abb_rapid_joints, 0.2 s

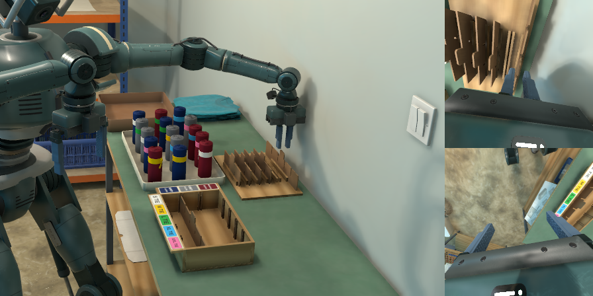R joints 111 42 -89 112 -70 97 -108, 389 -144 290, 0 0 -100, 0 100 0, 110. L joints 83 70 -92 51 94 -81 -57, 449 631 103, 1 0 -100, 62 79 1, 18. Torso joints 373. Base. Camera 1395 -1069 921, -52 75 -40, 81 59 6
T_ROB_R: MoveAbsJ [110.6,41.7,-89.4,112.4,-70.2,97.2,-108.0], vmax, fine, tool0;
T_ROB_R: g_MoveTo 110.0;
T_ROB_L: MoveAbsJ [83.2,70.3,-92.1,51.3,93.7,-81.2,-57.3], vmax, fine, tool0;
T_ROB_L: g_MoveTo 18.1;
Set_torso [372.6];
Set_base [0.0,0.0,0.0];

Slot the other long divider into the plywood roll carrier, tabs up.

T_ROB_L: MoveAbsJ [81.3,69.3,-92.2,49.9,94.3,-79.8,-57.2], vmax, fine, tool0;
Set_base [-0.1,-0.1,0.0];
